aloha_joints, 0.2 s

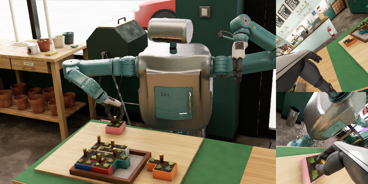R joints 108 82 -99 127 125 -79 -80, 318 -275 77, 0 0 -100, -50 86 0, 7, tips 16 34 124, 24 55 125, 6 58 125. L joints 137 71 -67 125 101 -107 56, 383 299 344, 1 0 -100, -100 -1 -1, 96, tips 15 12 123, 21 -106 124, 4 -106 125. Torso joints 211. Base. Camera 1916 227 861, -91 -21 -36, -21 98 -6
[2.387, 1.239, -1.167, 2.186, 1.763, -1.870, 0.982, 1.00, 0.015, 0.012, 0.123, 0.021, -0.106, 0.124, 0.004, -0.106, 0.125, 1.879, 1.428, -1.720, 2.219, 2.184, -1.371, -1.390, 0.07, 0.016, 0.034, 0.124, 0.024, 0.055, 0.125, 0.006, 0.058, 0.125, 0.211, 0.000, 0.000, 0.000]

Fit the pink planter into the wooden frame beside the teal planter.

[2.387, 1.240, -1.167, 2.187, 1.763, -1.870, 0.982, 1.00, 0.015, 0.012, 0.123, 0.021, -0.106, 0.124, 0.004, -0.106, 0.125, 1.902, 1.429, -1.693, 2.221, 2.212, -1.401, -1.367, 0.00, 0.017, 0.048, 0.120, 0.023, 0.050, 0.123, 0.005, 0.050, 0.122, 0.211, 0.000, 0.000, 0.000]
